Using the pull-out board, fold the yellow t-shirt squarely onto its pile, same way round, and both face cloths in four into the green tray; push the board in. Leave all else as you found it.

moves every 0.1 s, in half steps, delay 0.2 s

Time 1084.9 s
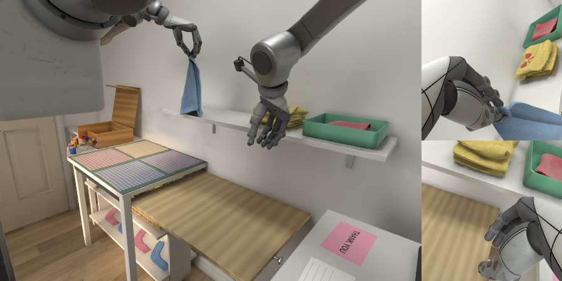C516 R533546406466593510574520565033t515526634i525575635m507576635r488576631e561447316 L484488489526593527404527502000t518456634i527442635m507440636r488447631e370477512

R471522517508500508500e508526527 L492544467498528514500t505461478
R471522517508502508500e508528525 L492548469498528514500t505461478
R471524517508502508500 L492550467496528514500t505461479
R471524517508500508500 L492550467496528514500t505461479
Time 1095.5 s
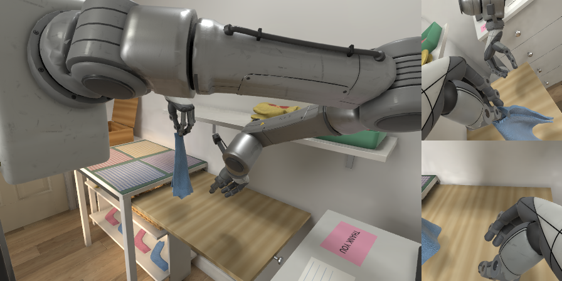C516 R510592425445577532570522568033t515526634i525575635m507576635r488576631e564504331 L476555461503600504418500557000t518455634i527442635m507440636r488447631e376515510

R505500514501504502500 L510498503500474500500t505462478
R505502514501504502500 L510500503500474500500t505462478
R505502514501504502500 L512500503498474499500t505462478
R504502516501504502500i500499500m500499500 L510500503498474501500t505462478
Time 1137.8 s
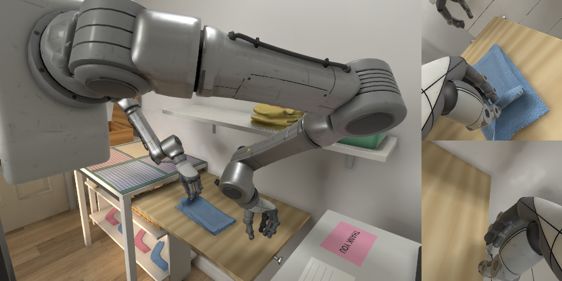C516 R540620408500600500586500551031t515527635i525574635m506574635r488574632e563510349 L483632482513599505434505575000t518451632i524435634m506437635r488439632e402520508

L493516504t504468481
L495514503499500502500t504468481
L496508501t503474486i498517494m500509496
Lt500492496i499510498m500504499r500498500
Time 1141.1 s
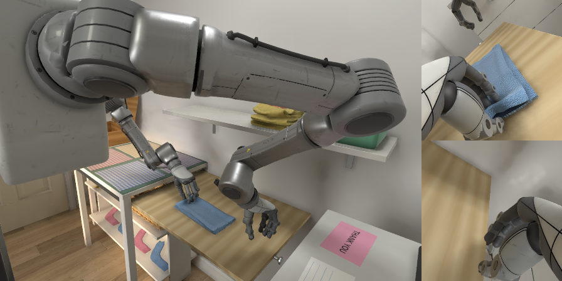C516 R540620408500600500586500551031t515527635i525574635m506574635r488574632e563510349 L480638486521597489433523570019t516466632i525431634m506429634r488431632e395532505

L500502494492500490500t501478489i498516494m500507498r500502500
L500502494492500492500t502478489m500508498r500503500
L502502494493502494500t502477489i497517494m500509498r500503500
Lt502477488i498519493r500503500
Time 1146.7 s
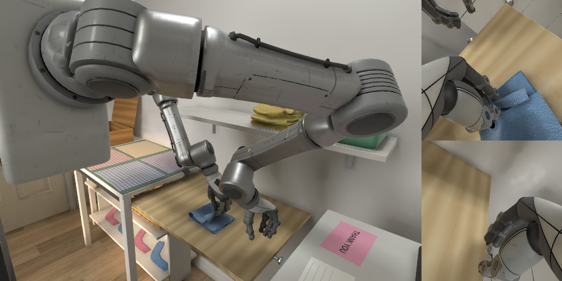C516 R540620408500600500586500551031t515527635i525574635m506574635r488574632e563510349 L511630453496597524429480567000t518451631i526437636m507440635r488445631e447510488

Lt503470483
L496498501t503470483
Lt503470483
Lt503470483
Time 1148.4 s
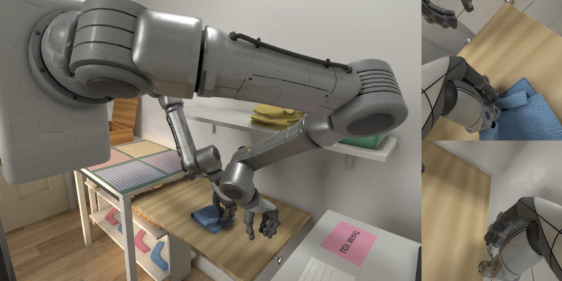C516 R540620408500600500586500551031t515527635i525574635m506574635r488574632e563510349 L515633449494597524429479567000t518451631i526437636m507440635r488445631e452512483

L504500493t497514502i499496499m500493500r500488500
L504500491t498512503i499501499m501497500r500494500
L507500489t498513502i500497500m500495500r500495500
L511500488t499505501
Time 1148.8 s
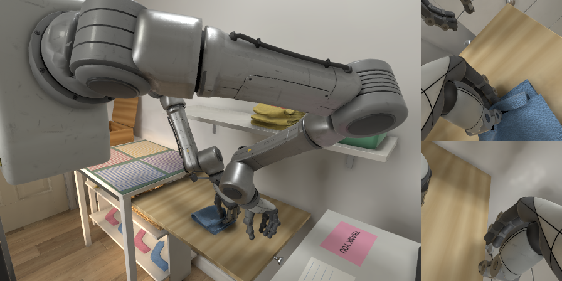C516 R540620408500600500586500551031t515527635i525574635m506574635r488574632e563510349 L517634447494597524429479567008t517460633i525435635m506436635r488435631e454512481

L514500485t499505500i500494500m500494500r500494500
L515500483t499505499i500492500m500493500r500492500
L515498481m500494500
L515494483t499503500
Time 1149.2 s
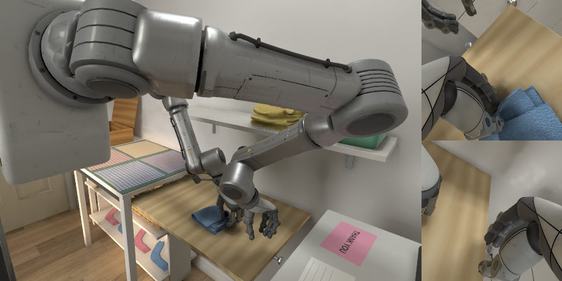C516 R540620408500600500586500551031t515527635i525574635m506574635r488574632e563510349 L520634444494597524429479568022t515469634i525431635m506430635r488430631e456513478

L515490481
L512480485499500496500
L508470486498500491500
L503462488499502489500
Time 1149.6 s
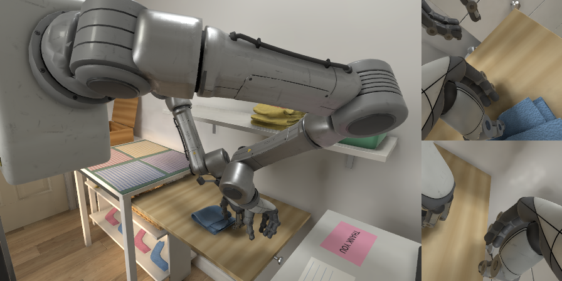C516 R540620408500600500586500551031t515527635i525574635m506574635r488574632e563510349 L524633440494597524429479568031t515473634i525426635m506426635r488425631e460512474

L500456492499502489500
L500462494498502491500
L499480496
hold
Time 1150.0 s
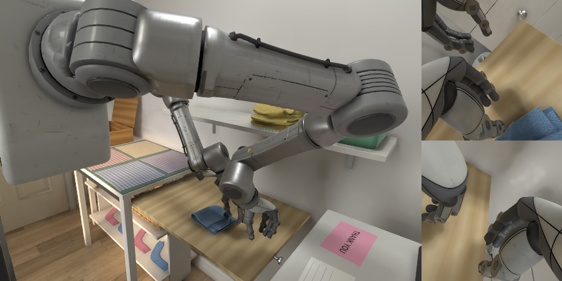C516 R540620408500600500586500551031t515527635i525574635m506574635r488574632e563510349 L525625438501597523429485568031t515473634i525426635m506426635r488425631e456510479

hold
hold
L480500507496500499500t499503500i500496500m500497500r500497500
L461504515492502500500t500501500i500498500m500498500r500498500
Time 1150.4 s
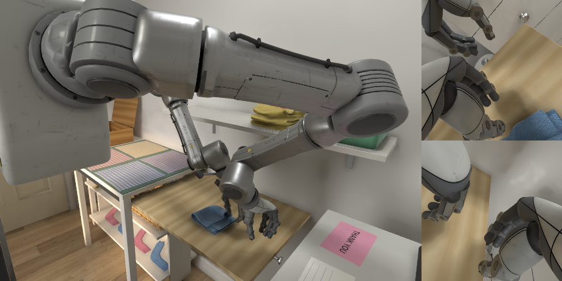C516 R541620408500600500586500551031t515527635i525574635m506574635r488574632e563510349 L525624438502597523429486569031t515473634i525426635m506426635r488425631e455510480

R496498501 L451506520489504501500t499504500i500496500m500496500r500496500
L451508520489506501500t500502500i500499500m500499500r500499500
L456508518491504502500t499505500i500496500m500496500r500496500
L461512515491502502500t499507500i500494500m500494500r500494500
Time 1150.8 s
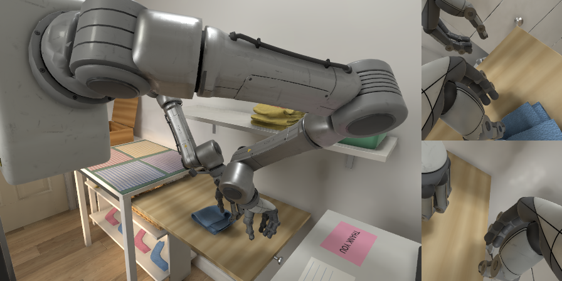C516 R540620408500600500586500551031t515527635i525574635m506574635r488574632e563510349 L518625441502598517430489571037t514476634i525422635m506422635r488422631e450512486

L468516512491502502500m500494500
L473522509491502502500
L482522508t500501500i500499500
L486524505496500501500
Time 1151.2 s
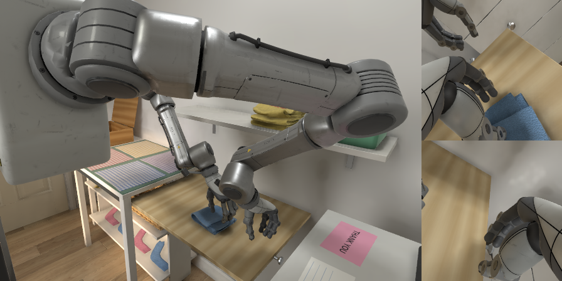C516 R540620408500600500586500551031t515527635i525574635m506574635r488574632e563510349 L511628443502599511432493573050t513483634i525416635m507416635r488416631e443515491

L491524502496500501500
L494524500
L496522499
L496518501
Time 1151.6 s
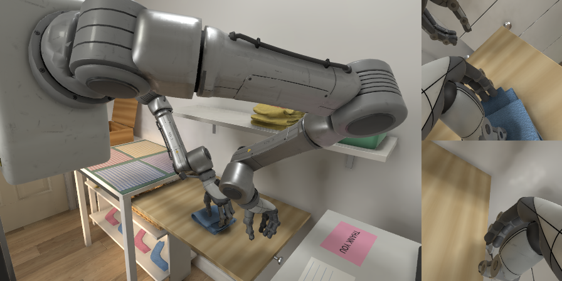C516 R540620408500600500586500551031t515527635i525574635m506574635r488574632e563510349 L509634444501600507432495573051t513483634i525416635m507415635r488416631e440519491

L496510501
hold
hold
L498504499t500498500i500501500m500501500r500501500
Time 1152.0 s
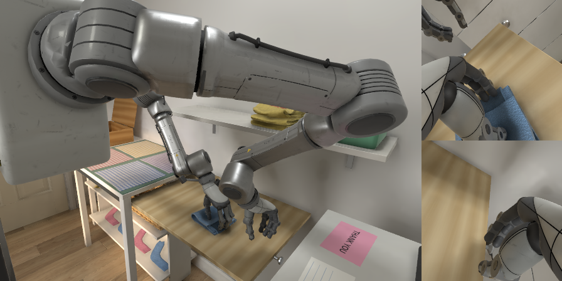C516 R540620408500600500586500551031t515527635i525574635m506574635r488574632e563510349 L509636444501600507432495573051t513483634i525416635m506416635r488416631e440523490

L501504498t500493499i500503500r500504500
L501504496t502478496i499511498m500505499r500505500
L501504496t503464490i499519496m500509498
L501504496t504462487i499521495m500512498r500504500
L502504494t502473489i499517496m500512498r500506500
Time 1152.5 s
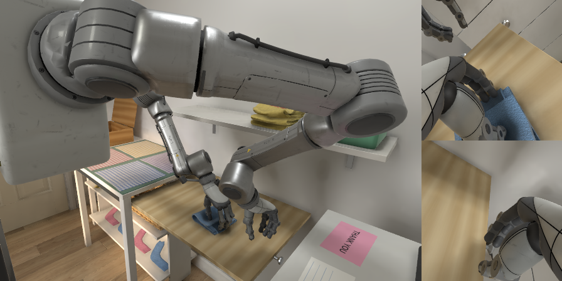C516 R540620408500600500586500551031t515527635i525574635m506574635r488574632e563510349 L509637444501600508432495573041t514477633i524420635m506418634r488419631e440523490

L500502494t500483494i499515496r500507500
L500502494t500488496i499513497m500509498r500507500
L500502494t499491498i499511498m500507499r500506500
L502502494t499494499i499509498r500505500
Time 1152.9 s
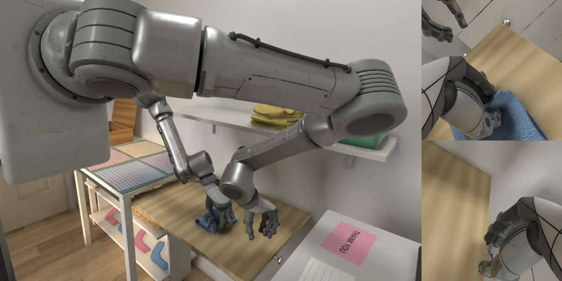C516 R540620408500600500586500551031t515527635i525574635m506574635r488574632e563510349 L510637443501600507432495573014t518457629i524429634m507425634r488425632e441523489

L502504494t499494499i499508498r500505499
L501504496502500501500t499497500i500506499m500504499
Lt499500501i500504500m500503500
Lt499501501i500502500m500502500
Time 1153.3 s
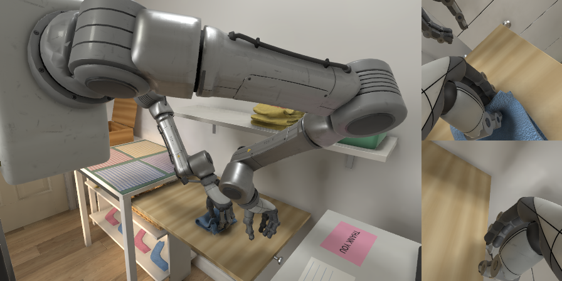C516 R540620408500600500586500551031t515527635i525574635m506574635r488574632e563510349 L511637442501600507432495573016t517461631i524430635m507428635r488430632e442523489

Lt499502501r500503500
Lt499502501
Li500501500
L495504503t499503501i500500499m499500500r500499500
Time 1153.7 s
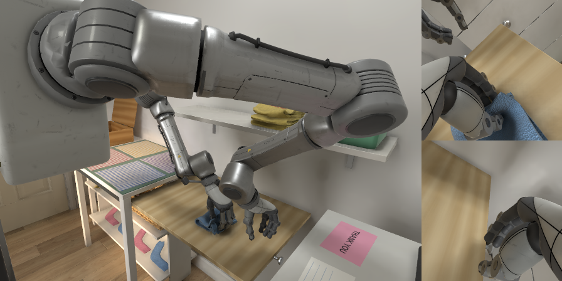C516 R540620408500600500586500551031t515527635i525574635m506574635r488574632e563510349 L511637442501600508432494573020t516465633i525430635m507428635r488433632e443523488

L493504504t499504501i500499500m500499500r500496500
L490504506t498509501i500495500m500495500r500491500
L490504508498500499500t499506501i500498500m500499500r500495500
L490504508t498510501i500495500m500496500r500494500
L492504508t499508501i500498500m500498500r500498500
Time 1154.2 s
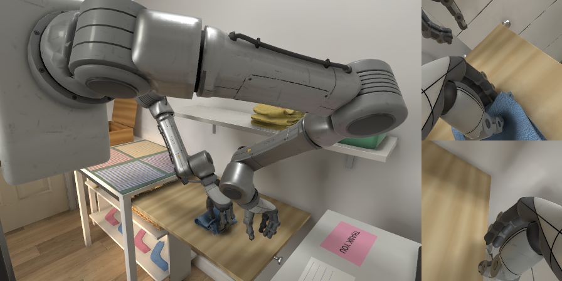C516 R540620408500600500586500551031t515527635i525574635m506574635r488574632e563510349 L511637442501600508432494573027t515469633i525426635m507425635r488426632e442523488

L492504506t498512501i500494500m500494500r500495499
L492504506i500497500m500497500r500499499
L490504506t498512500i500494500m500494500r500496500
L490502506t498514500i500491500m500492501r500494500
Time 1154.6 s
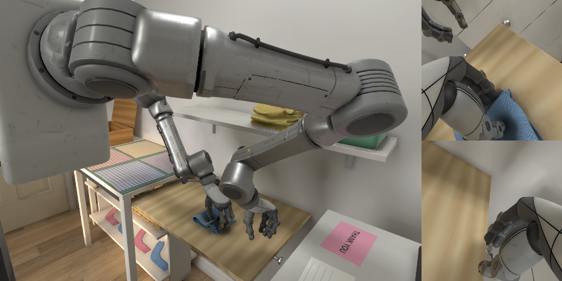C516 R540620408500600500586500551031t515527635i525574635m506574635r488574632e563510349 L510637443501600508432495573038t514476634i525421635m507421635r488422631e441523489

Lt498513500m500492501
L495500503t498510500i500494500m500494500
L495484503i500501500m500500499
L492466506499500498500t501489499i500506500m500504499r500502500
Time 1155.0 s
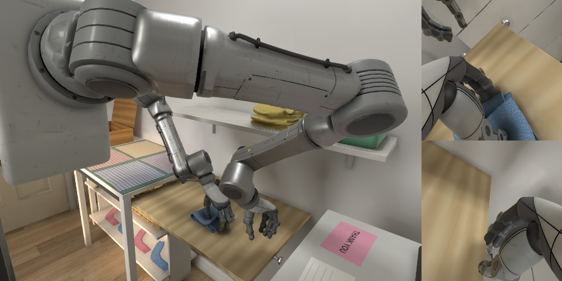C516 R540620408500600500586500551031t515527635i525574635m506574635r488574632e563510349 L509637444501600508432495573059t512487634i525412635m507412636r488416631e440523490

L488456513497500497500t502471496i499514499m500509499r500503500
L487454519497500497500t503468494i499515498m500509499
L485454525497500497500t499506501i500499500m500500501
L483456525495500497500t497515503i501494501m500499501
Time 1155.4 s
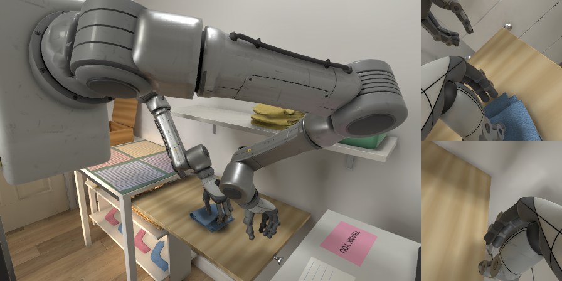C516 R540620408500600500586500551031t515527635i525574635m506574635r488574632e563510349 L508630446502600507432496573033t515470632i524422635m507418634r488418631e438519493

L488472515
L495490505
L498498499500500500500
hold
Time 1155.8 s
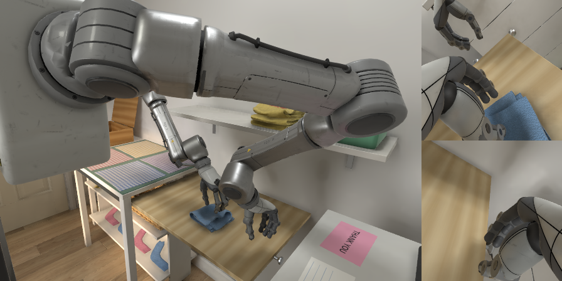C516 R540620408500600500586500551031t515527635i525574635m506574635r488574632e563510349 L506623450504600504432500573044t514479634i525419635m507419635r488418631e433512498

L497500497t500498500i500501500m500502500r500501500
L498510493500502500500t500496500i500502500m500501500r500503500
L499518487t501486498i499507499m500503499r500505500
L500522485499502502500t500499500i500502500m500502500r500502500
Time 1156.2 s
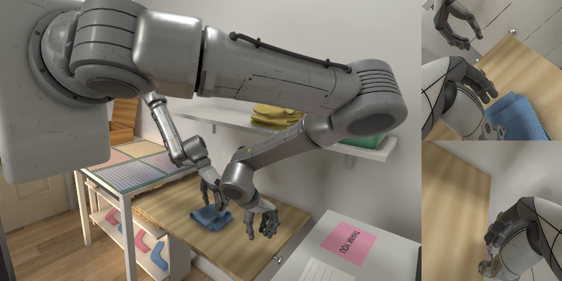C516 R540620408500600500586500551031t515527635i525574635m506574635r488574632e563510349 L506624450504600504432500573042t514478634i525420635m507420635r488419631e433512498

L502522484499504502500t500499501i500503501m500504501r500504500
L502520484i500502501m500504501
L500520485498502499500t500497500i500502500m500501500
L499518489498502499500t501483496i499509498m500505498
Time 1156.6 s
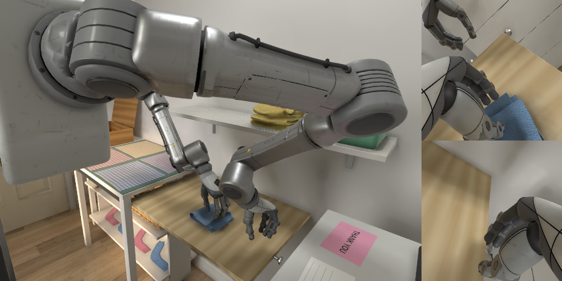C516 R540620408500600500586500551031t515527635i525574635m506574635r488574632e563510349 L506628447503600504434499575034t515474634i525424636m507423636r488424631e436516495

L498518493t500499500i500501500m500501500
L497516495t499505501
L497516495
L499516498
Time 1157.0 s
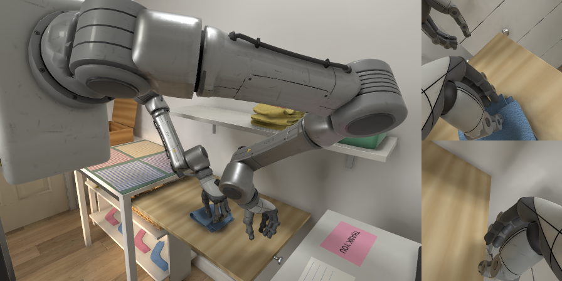C516 R540620408500600500586500551031t515527635i525574635m506574635r488574632e563510349 L506633445503600503435500576023t516467633i524429635m507427635r488425631e437520494

L497516497t500501500
hold
hold
L498502499
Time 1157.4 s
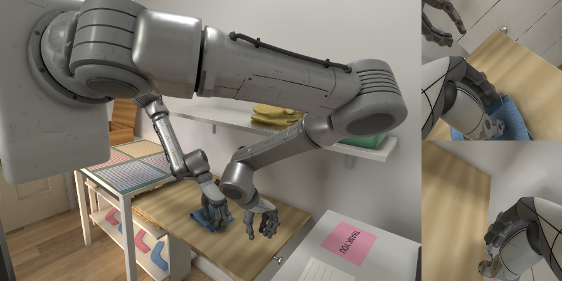C516 R540620408500600500586500551031t515527635i525574635m506574635r488574632e563510349 L506636444503600503435500576029t515472634i525427636m507426636r488425631e437523492

hold
Lt500499500i500502500m500502500r500501500
L495500503t500494499i500504499m500502499r500505500
L493502504500500500500t502481495i499511497m500506498r500507500
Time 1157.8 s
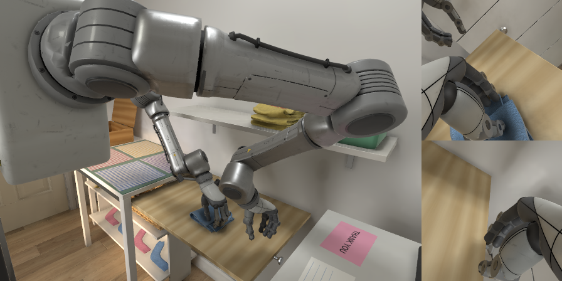C516 R540620408500600500586500551031t515527635i525574635m506574635r488574632e563510349 L507636444503600503435499576030t515473634i525427636m507426635r488425631e437523492

L493502504t503468488i498517494m500509496
L493502504502500501500t504465484i498519493m500511496r500503500
L493500504t502473487r500503500
L493500504t502476488i499516494m499507498
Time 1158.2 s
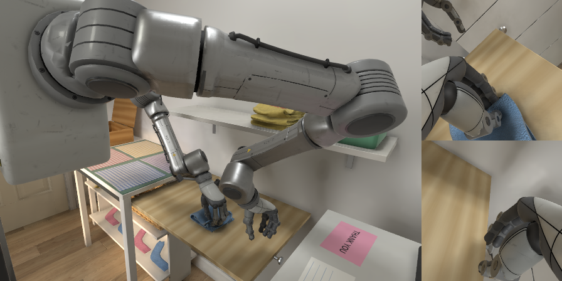C516 R540620408500600500586500551031t515527635i525574635m506574635r488574632e563510349 L506636445503600503435499576006t518457630i524436633m507433633r488432631e436523493

L493500504501500502500t502475488i498518493m499508498r500503500
L493500504t502475488i498519493m499509498r500503500
L495500505t502474487i497520493m500509497r500504500
L492500506t503473486i497521492m500510496r500504500
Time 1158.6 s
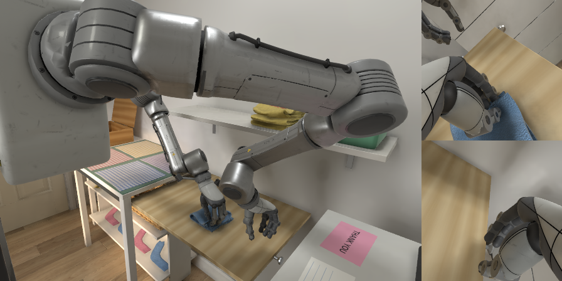C516 R540620408500600500586500551031t515527635i525574635m506574635r488574632e563510349 L505636446502600504435498576003t518454630i524435634m506435633r488435631e436523493

Lt503472486
L495502503t503472485i498522491m500510496r500503500
Lt503472485m500511496
Lt503471485i497523491
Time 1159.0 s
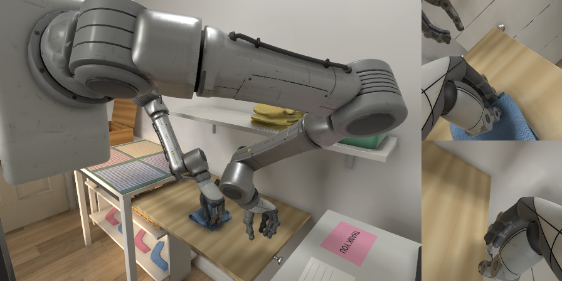C516 R540620408500600500586500551031t515527635i525574635m506574635r488574632e563510349 L504636447501600504435498576002t518454631i524436635m507436634r488439632e436522493

Lt503471485m499511496r500502500
Lt503470484i498523490
Lt503470484m499511496r500502500
Lt503470484i499524490
Lt503470484m500512495r500502500
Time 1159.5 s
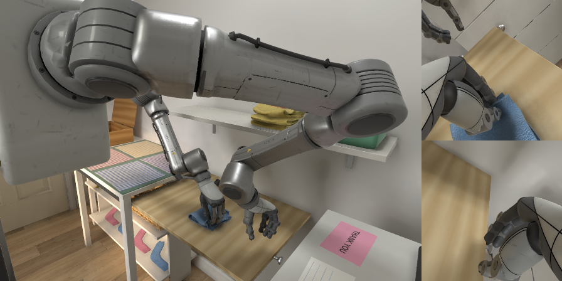C516 R540620408500600500586500551031t515527635i525574635m506574635r488574632e563510349 L505636447501600504435497576001t518454631i523437635m506437635r488441632e436522493

Lt503470484
Lt504469484
Lt504469484m500511495
Lt504469483i502523489
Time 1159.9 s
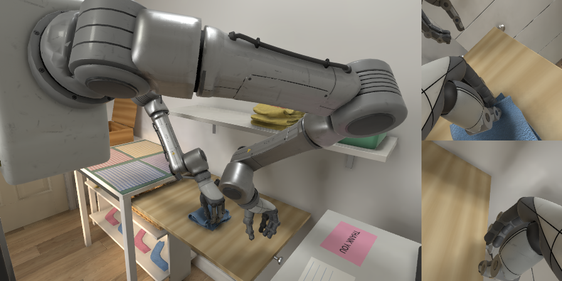C516 R540620408500600500586500551031t515527635i525574635m506574635r488574632e563510349 L505636447501600505435497576000t518454632i519438635m506439635r488443632e436522493

L496502499t504469483i502524489r500501499
L496496499t504469483m499512494
L498492499t504468483i494523490m499513494r500502500
L501490498t504468483
L501488496t504468483m500513494
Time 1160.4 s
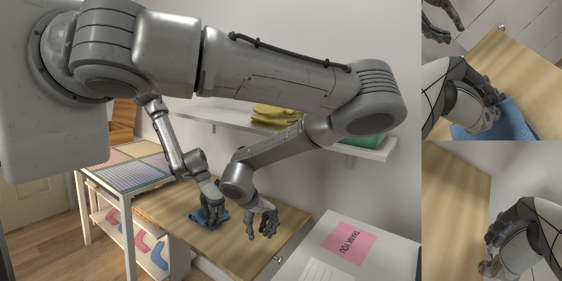C516 R540620408500600500586500551031t515527635i525574635m506574635r488574632e563510349 L504635446501600505435497576000t518454632i527439635m506438636r488443631e436521493

L499484496t504467482i495524489m500514494r500501500
L499486498t504467482r500501500
Lt504467481
Lt504466481i496525488m499514493r500501500
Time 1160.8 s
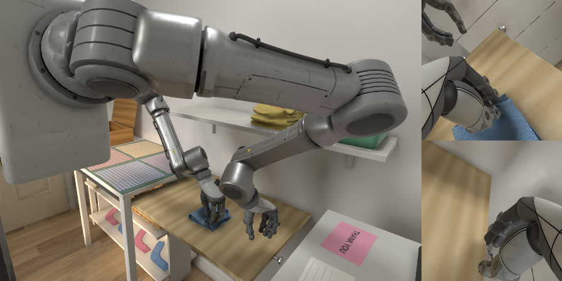C516 R540620408500600500586500551031t515527635i525574635m506574635r488574632e563510349 L505633446501600505435497576000t518454632i525439636m506438636r488445632e437519494

L498498499t504466481
Lt504466481
Lt504466481
Lt504466481
